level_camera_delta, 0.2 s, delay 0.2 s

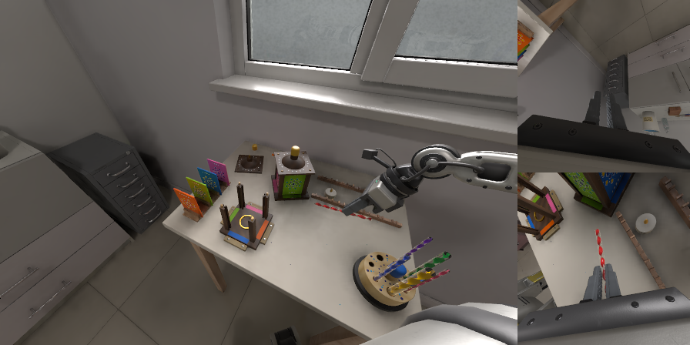R 246 394 276, -44 89 10, 66 25 71, 8. L -495 217 150, -15 82 55, -96 0 -27, 12. Base. Camera 472, 0 68 73, 100 0 0

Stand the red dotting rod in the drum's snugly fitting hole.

R508483493472523493493 L500500500500500500500
